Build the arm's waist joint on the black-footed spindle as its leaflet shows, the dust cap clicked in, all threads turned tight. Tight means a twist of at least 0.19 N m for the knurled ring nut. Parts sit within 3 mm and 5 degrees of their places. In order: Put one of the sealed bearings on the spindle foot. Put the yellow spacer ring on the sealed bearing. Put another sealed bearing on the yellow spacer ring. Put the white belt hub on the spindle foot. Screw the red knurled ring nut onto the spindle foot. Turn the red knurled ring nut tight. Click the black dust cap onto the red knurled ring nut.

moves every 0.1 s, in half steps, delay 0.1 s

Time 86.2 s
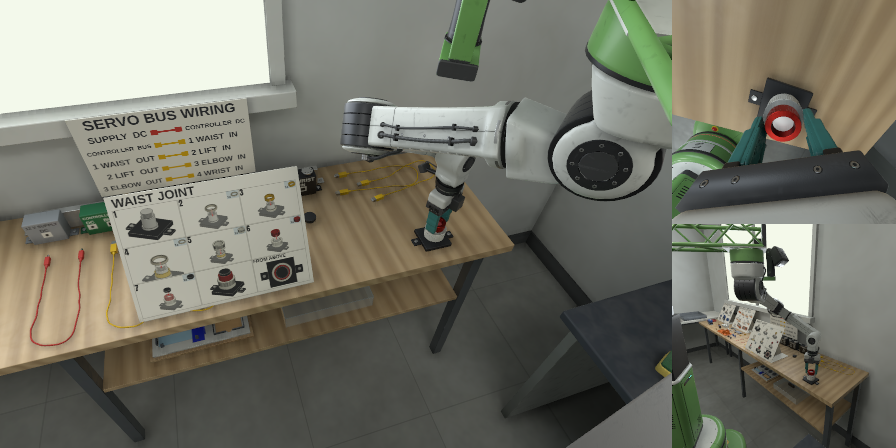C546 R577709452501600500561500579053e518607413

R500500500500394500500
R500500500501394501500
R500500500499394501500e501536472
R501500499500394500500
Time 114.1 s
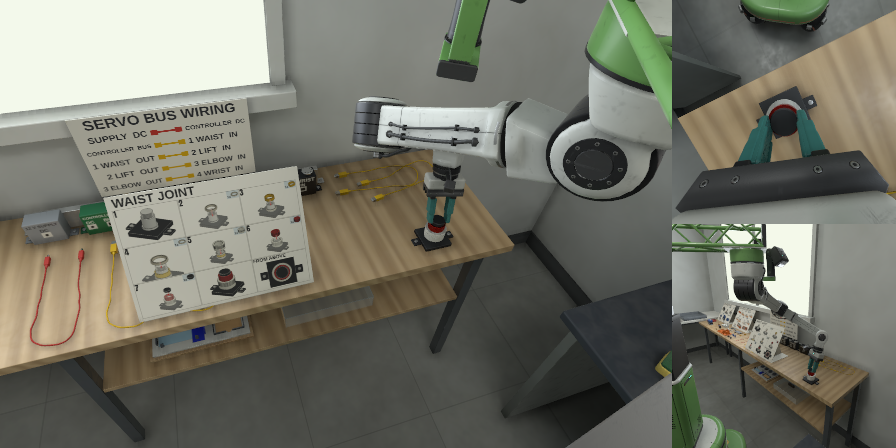C546 R577705452502596472400500495036e524609418

hold
R501492499
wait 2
R501496499
R501498499499500501518
hold
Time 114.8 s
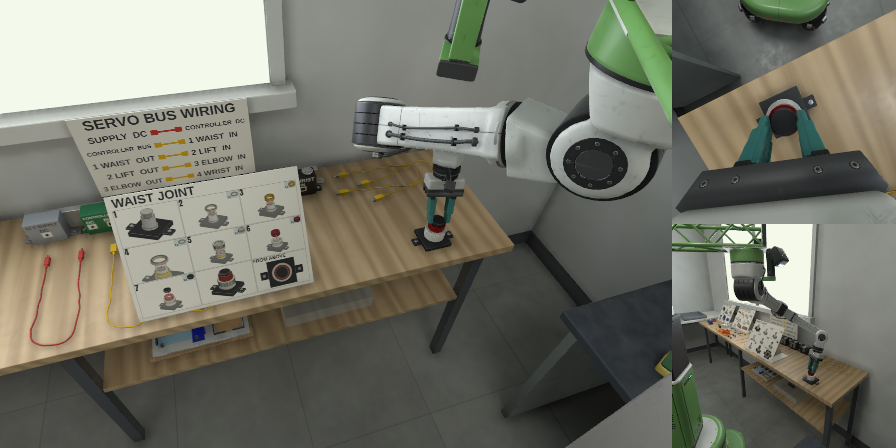C546 R577705452502596472400500495036e523609418

hold
hold
R500498500500500500500
hold
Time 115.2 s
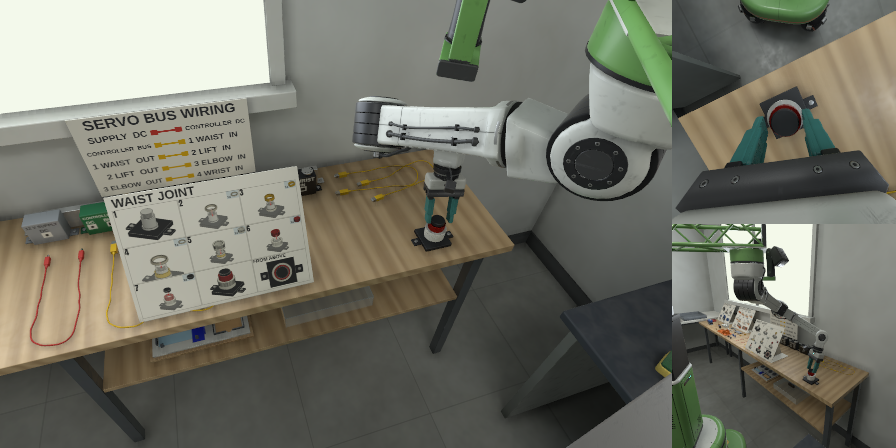C546 R577705451501596472400500495054e524609418

R499498499
R499484499
R500468500
R500446500
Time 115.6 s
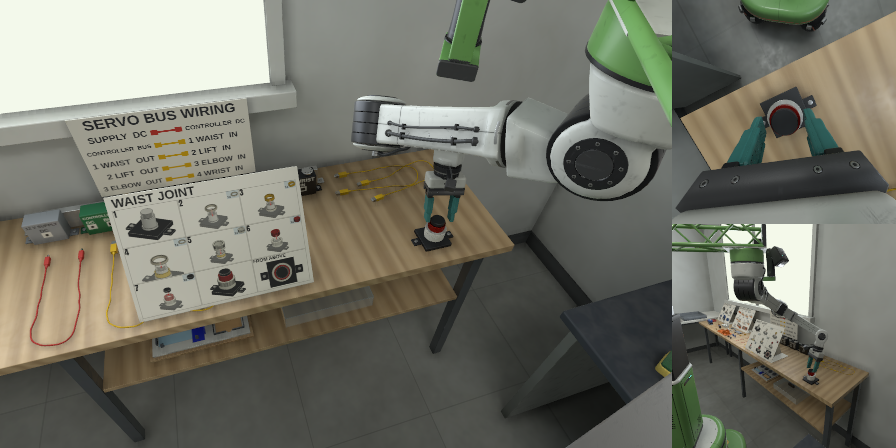C546 R577703451502596472400500495054e523608418

R501430499e482458502
R501422493e479454500
R503428484e479456497
R510442468
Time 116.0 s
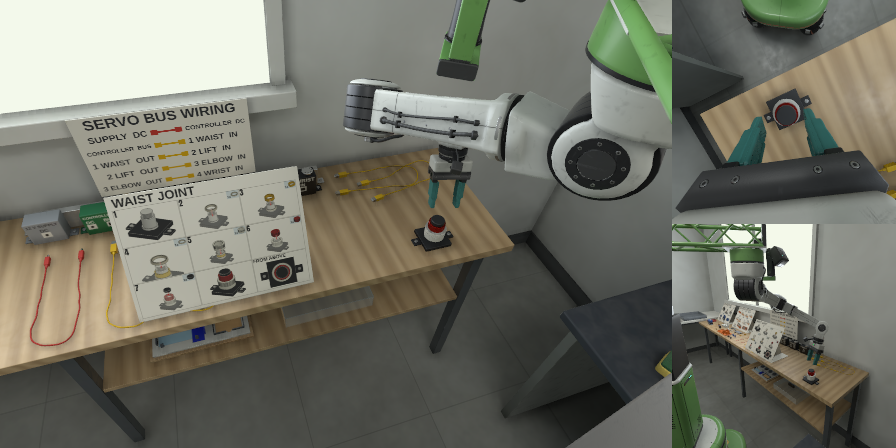C546 R577688450502596473400500495054e519600418

R513458458
R512476463
R509486475
R504494487
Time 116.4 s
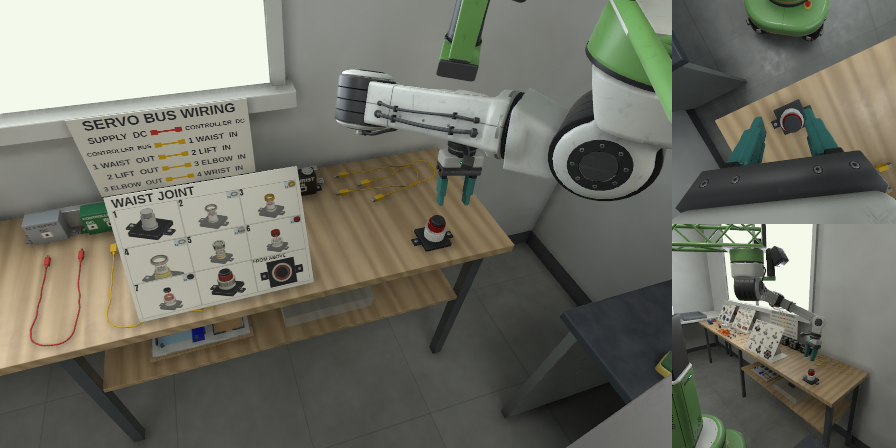C546 R579680443502596473400500495054e515595415

hold
hold
hold
hold
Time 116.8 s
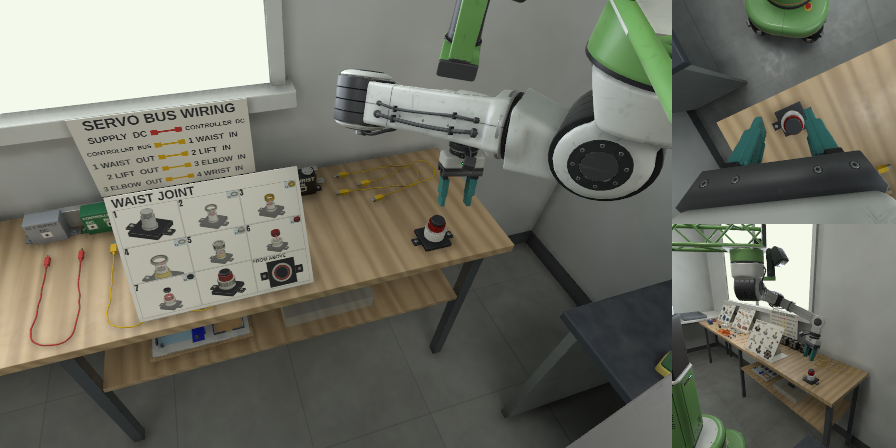C546 R580680442502596472400500495054e515594415

hold
hold
hold
hold
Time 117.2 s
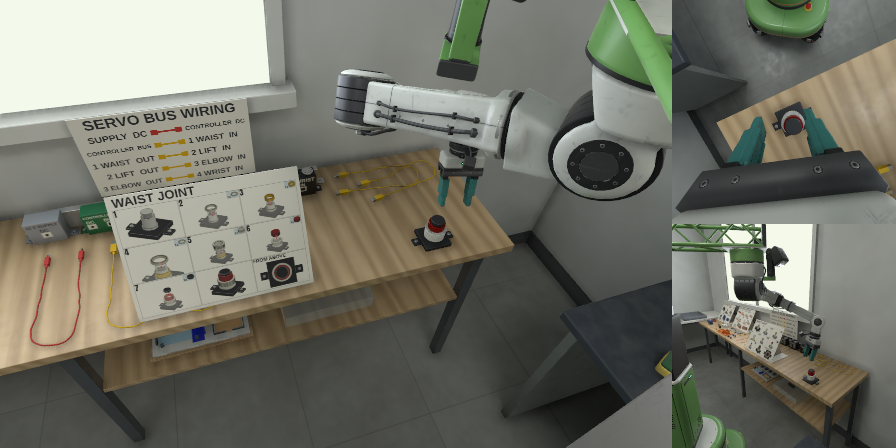C546 R580680442502596472400500495054e515594415

hold
hold
hold
hold
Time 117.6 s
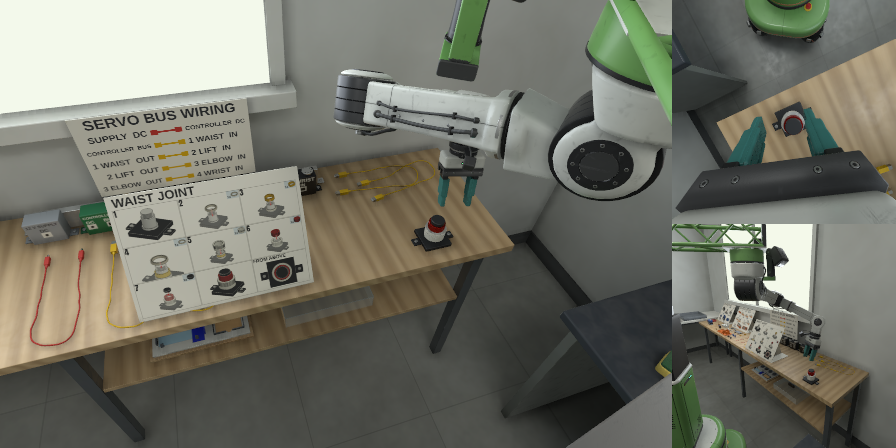C546 R580680442502596472400500495054e515595415

done
